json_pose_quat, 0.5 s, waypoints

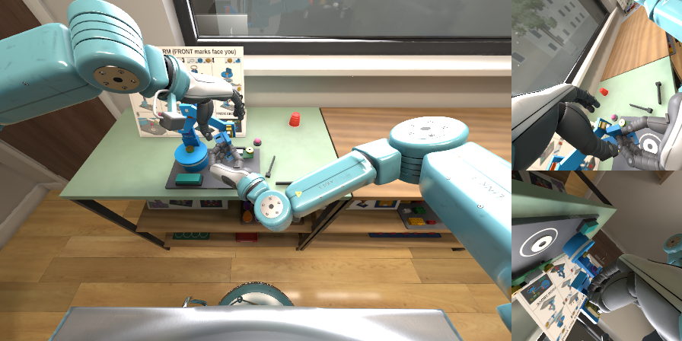R 496 76 941, 100 4 -1, -4 100 -7, 0, tips 17 42 122, 23 53 123, 6 56 125. L 496 76 1019, 17 -3 -98, -70 70 -15, 75, tips 15 -2 124, 24 -92 126, 7 -92 126. Base. Camera 174 1 1274, 59 0 -80, 1 -100 0
{"right": {"position": [0.496, 0.076, 0.941], "rotation": [0.705, -0.038, 0.708, -0.012], "gripper": 0.000, "thumb": [0.017, 0.042, 0.122], "index": [0.023, 0.053, 0.123], "middle": [0.006, 0.056, 0.125]}, "left": {"position": [0.496, 0.076, 1.019], "rotation": [0.073, -0.387, 0.918, -0.049], "gripper": 0.075, "thumb": [0.015, -0.002, 0.124], "index": [0.024, -0.092, 0.126], "middle": [0.007, -0.092, 0.126]}, "base": [0.000, 0.000, 0.000]}

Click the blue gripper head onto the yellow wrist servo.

{"right": {"position": [0.497, 0.075, 0.941], "rotation": [0.705, -0.037, 0.708, -0.012], "thumb": [0.017, 0.050, 0.119], "index": [0.022, 0.051, 0.122], "middle": [0.006, 0.049, 0.121]}, "left": {"position": [0.486, 0.077, 1.019], "rotation": [0.084, -0.277, 0.955, -0.064], "thumb": [0.016, -0.002, 0.124]}}
